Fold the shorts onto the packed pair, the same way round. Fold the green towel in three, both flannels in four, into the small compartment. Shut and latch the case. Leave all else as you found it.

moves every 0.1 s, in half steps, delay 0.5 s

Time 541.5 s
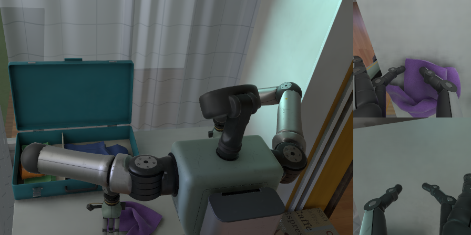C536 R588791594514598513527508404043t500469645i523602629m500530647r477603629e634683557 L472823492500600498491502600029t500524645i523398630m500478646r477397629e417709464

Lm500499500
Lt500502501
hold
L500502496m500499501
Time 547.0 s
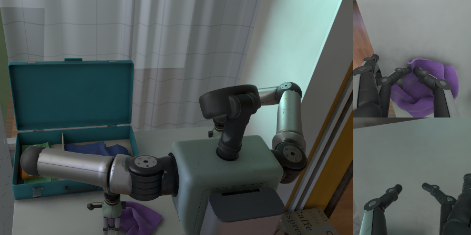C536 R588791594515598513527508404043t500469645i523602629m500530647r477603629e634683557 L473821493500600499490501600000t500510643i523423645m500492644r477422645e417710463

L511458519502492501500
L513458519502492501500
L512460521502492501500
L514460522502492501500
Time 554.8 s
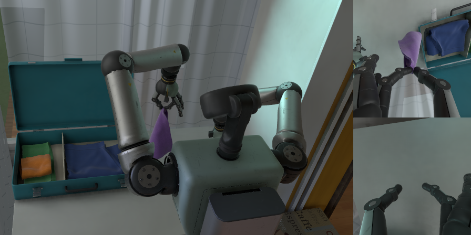C536 R588791595514598513527508404043t500469645i523602629m500530647r477603629e634683557 L513725573496599513400495509000t500511643i523423645m500493644r477422645e471642503

hold
hold
hold
hold
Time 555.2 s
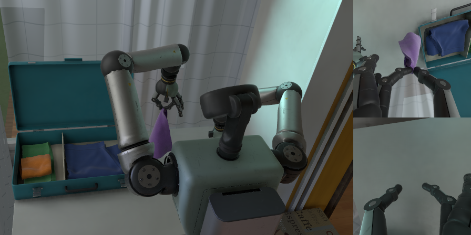C536 R588791595514598513527508404043t500469645i523602629m500530647r477603629e634683557 L513724573496599513400495509000t500511643i523423645m500493644r477422645e471642503

hold
hold
hold
hold
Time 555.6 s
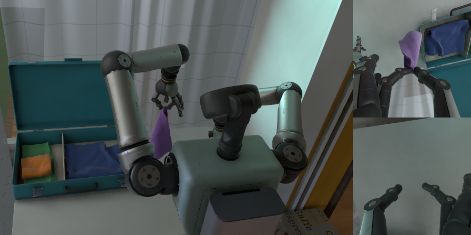C536 R588791595514598513527508404043t500469645i523602629m500530647r477603629e634683557 L513724573496599513400495509000t500511643i523423645m500493644r477422645e471642503

hold
hold
hold
hold
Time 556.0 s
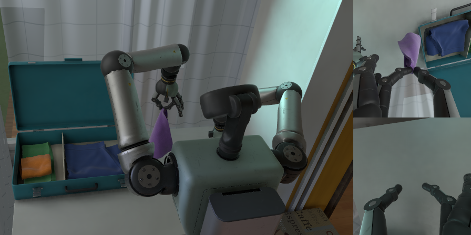C536 R588791595514598513527508404043t500469645i523602629m500530647r477603629e634683557 L513724573496599513400495509000t500511643i523423645m500493644r477422645e471642503

hold
hold
hold
hold
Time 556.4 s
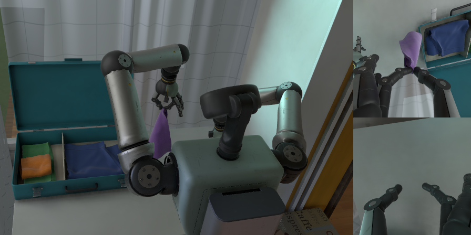C536 R588791595514598513527508404043t500469645i523602629m500530647r477603629e634683557 L513724573496599513400495509000t500511643i523423645m500493644r477422645e471642503

hold
hold
hold
hold
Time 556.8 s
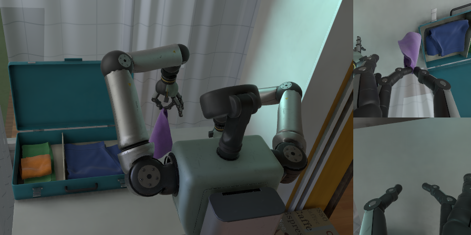C536 R588791595514598513527508404043t500469645i523602629m500530647r477603629e634683557 L513724573496599513400495509000t500511643i523423645m500493644r477422645e471642503

hold
hold
hold
hold
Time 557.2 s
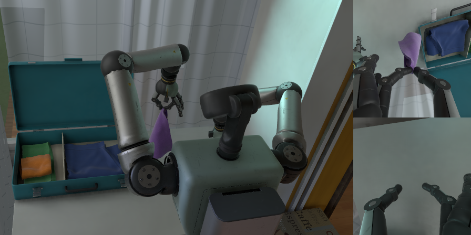C536 R588791595514598513527508404043t500469645i523602629m500530647r477603629e634683557 L513724573496599513400495509000t500511643i523423645m500493644r477422645e471642503

hold
hold
hold
hold
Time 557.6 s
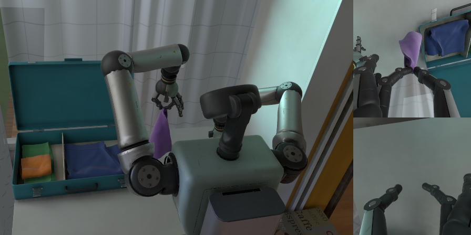C536 R588791595514598513527508404043t500469645i523602629m500530647r477603629e634683557 L513724573496599513400495509000t500511643i523423645m500493644r477422645e471642503

hold
hold
hold
hold
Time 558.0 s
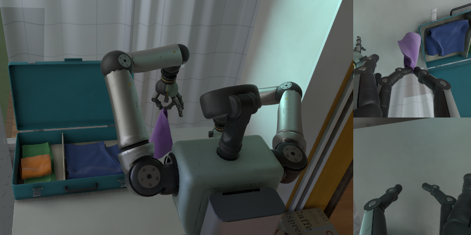C536 R588791595514598513527508404043t500469645i523602629m500530647r477603629e634683557 L513724573496599513400495509000t500511643i523423645m500493644r477422645e471642503

hold
hold
hold
hold
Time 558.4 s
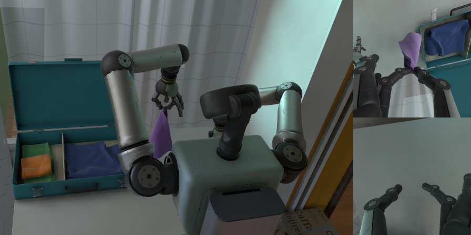C536 R588791595514598513527508404043t500469645i523602629m500530647r477603629e634683557 L513724573496599513400495509000t500511643i523423645m500493644r477422645e471642503

hold
hold
hold
hold
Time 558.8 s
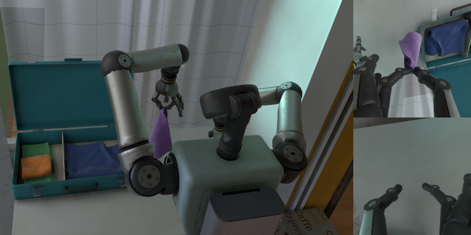C536 R588791595514598513527508404043t500469645i523602629m500530647r477603629e634683557 L513724573496599513400495509000t500511643i523423645m500493644r477422645e471642503

hold
hold
R497496496t500501500m500499500
R495496496499500502500t500505500m500496500
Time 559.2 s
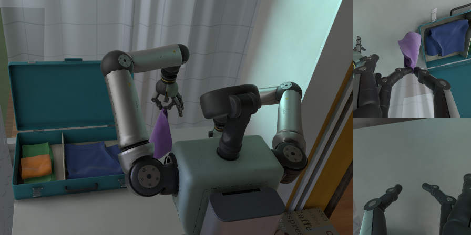C536 R588791595514598513527508404043t500469645i523602629m500530647r477603629e634683557 L513724573496599513400495509000t500511643i523423645m500493644r477422645e471642503

R493494497m500495500
R491494496498500504500t500505500m500495500
R486492496498500504500t500507498i500499502m500490497r500499501
R483490494497500505500t500501500i500501500m500499500r500499500
R474486494496502509500
R468484492492502512500r500501499
R463482489491502514500r500504496
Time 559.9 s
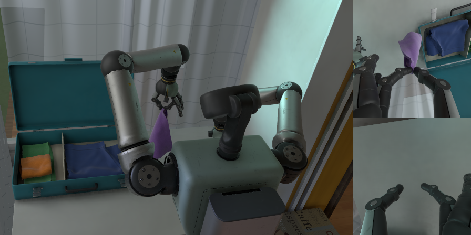C536 R587791594513598512527508404036t500472645i523602629m500526646r477603629e634682557 L513724573496599513400495509000t500511643i523423645m500493644r477422645e471642503

R459480489491502515500r500504496
R456478490490502517500r500504496
R454478489489502519500r500503498
R457478489491502520500r500502498
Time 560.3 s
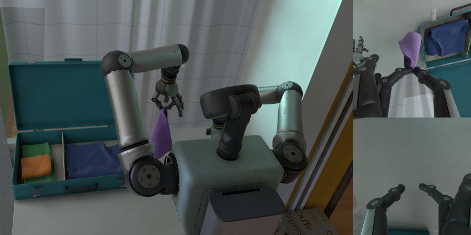C536 R583789594508599509525507404031t500475645i523603629m500523646r477599632e634682557 L513724573496599513400495509000t500511643i523423645m500493644r477422645e471642503

R459478489491502520500r500503497
R459480488492502523500
R461482488495502524500r500501499
R463482489496502522500
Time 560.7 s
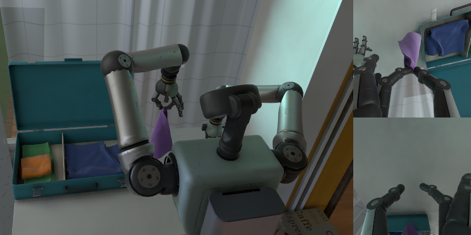C536 R573785592496600502524503403032t500474645i523602630m500524646r477600632e635682556 L513724573496599513400495509000t500511643i523423645m500493644r477422645e471642503

R466482488496502522500
R469484490494502522500
R473486492495502520500
R477490492497502516500
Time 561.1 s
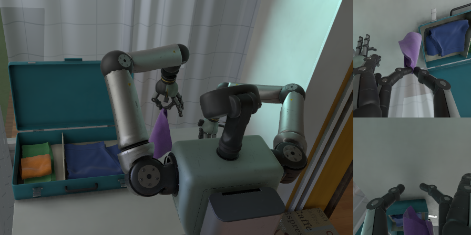C536 R564780589480598495522500402032t500474645i523602630m500524646r477603629e638684556 L513724573496599513400495509000t500511643i523423645m500493644r477422645e471642503

R484492492498502514500
R487494494498500510500
R491494496498500508500
R493496497
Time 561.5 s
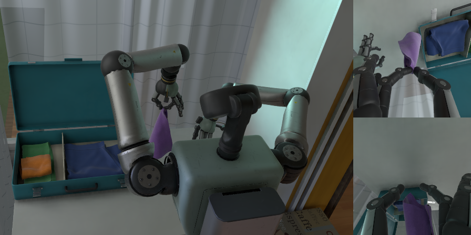C536 R556777588465593493521500402032t500474645i523602630m500524646r477602629e643687555 L513724573496599513400495509000t500511643i523423645m500493644r477422645e471642503

R495496496500500504500e500498500
hold
hold
R499500497
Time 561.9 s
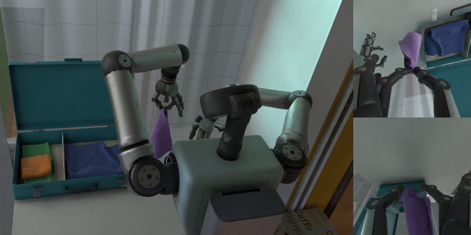C536 R553775587457590491520500402032t500474645i523602630m500524646r477602629e646689554 L513724573496599513400495509000t500511643i523423645m500493644r477422645e471642503

hold
hold
R497498496t500501500i500501499m500499500
R496498494t500505500m500495500
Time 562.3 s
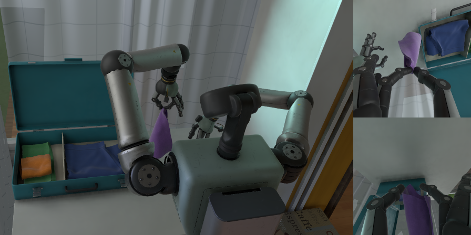C536 R552775587454588491520500402032t500474645i523602630m500524646r477602629e647689554 L513724573496599513400495509000t500511643i523423645m500493644r477422645e471642503

R496498494499500502500
R496498494t500502499m500497499
R493498492t500511497i500499501m500484495r500496503
R489498490499498502500t500501500i500501499m500498500r500500501
R486498487500496504500t500508498i500499500m500489497r500497502
R483498483500496504500t500497502i500502498m500507503r500502498
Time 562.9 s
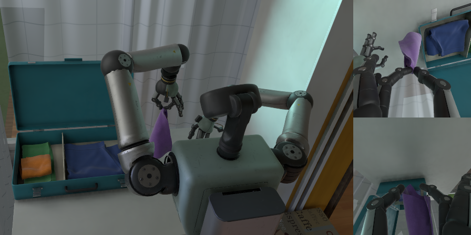C536 R552775587454588491520500402032t500475645i523602630m500524646r477602629e647689554 L513724573496599513400495509000t500511643i523423645m500493644r477422645e471642503

R481498480498496504500t500497501i500503497
R475498477498494504500i500504496
R473498476499494506500
R472498476499494506500i500504496m500501500r500501500
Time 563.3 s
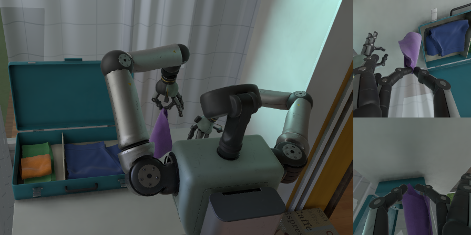C536 R550775585453588490521500402012t500482643i523601631m500512644r477600631e647690554 L513724573496599513400495509000t500511643i523423645m500493644r477422645e471642503

R472498476499494506500i500504496
R470498475499494506500i500504496
R471500473498494508500
R471500473496494509500
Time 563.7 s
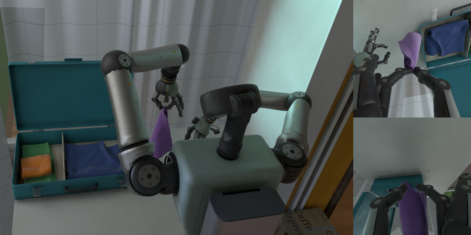C536 R546775582451586487524500403020t500480644i523599632m500518647r477602629e646691554 L513724573496599513400495509000t500511643i523423645m500493644r477422645e471642503

R472502476495494511500
R472502480497496512500i500504496 L499498497
R471504482498496510500
R473502487498498508500
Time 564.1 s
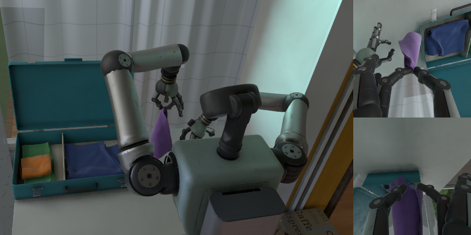C536 R540775577447584485528500404022t500479645i523598633m500519647r477603629e644693555 L513724573496599513400495509000t500511643i523423645m500493644r477422645e471642503

R476502489498498508500
R480500491497498505500i500504496
R486498493
R489498495499500502500i500506494
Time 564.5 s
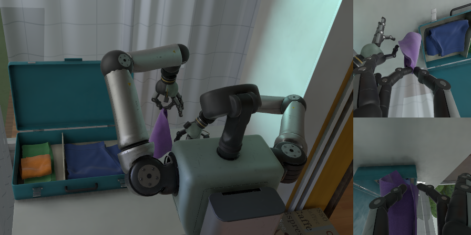C536 R534776572442579480532500405022t500479645i523598633m500519647r477603629e643697556 L513724573496599513400495509000t500511643i523423645m500493644r477422645e471642503

R493500497
R495500496501500503500
R495498496i500504496
Re495494502
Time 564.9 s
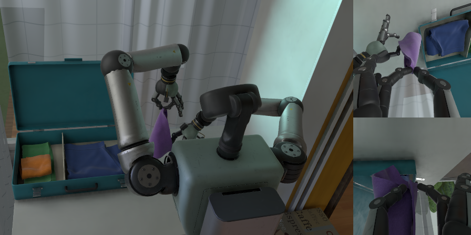C536 R528776570438575478534500406022t500479645i523598633m500519647r477603629e641699556 L513724573496599513400495509000t500511643i523423645m500493644r477422645e471642503

hold
hold
R499498497
Ri500504496
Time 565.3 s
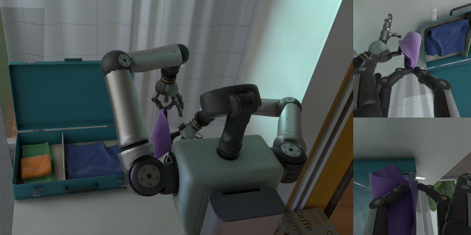C536 R527776569437575477534500406022t500479645i523599632m500519647r477603629e640700557 L513724573496599513400495509000t500511643i523423645m500493644r477422645e471642503

hold
hold
hold
Ri500504496
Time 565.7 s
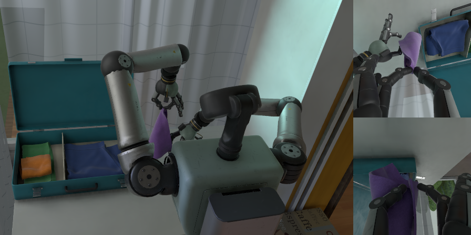C536 R526776569437574477534500406022t500479645i523598633m500519647r477603629e640699557 L513724573496599513400495509000t500511643i523423645m500493644r477422645e471643503

hold
Rm500499500
Rt500501500m500498499
Rt500506498i500503497m500490496r500498501
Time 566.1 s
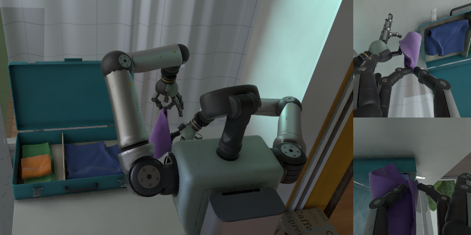C536 R526776569437574477534500406022t500479645i523598633m500519647r477603629e640699557 L513724573496599513400495509000t500511643i523423645m500493644r477422645e471643503

Rt500502500i500505496m500499500r500499500
Rt500504499i500504496m500494499
Rt500498501i500505495m500504502r500502498
Rt500501500i500503497m500498500r500501500
Rt500508498i500501499m500489496r500499501
Rt500501501i500504496m500500501r500500501
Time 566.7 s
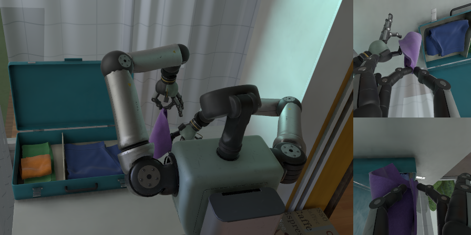C536 R526776569437574477534500406020t500480645i523598633m500518646r477603629e640699557 L513724573496599513400495509000t500511643i523423645m500493644r477422645e471643503

Rt500502499i500504496m500497499
Rt500498502m500505503
Rt500502501m500499501
Rm500498501
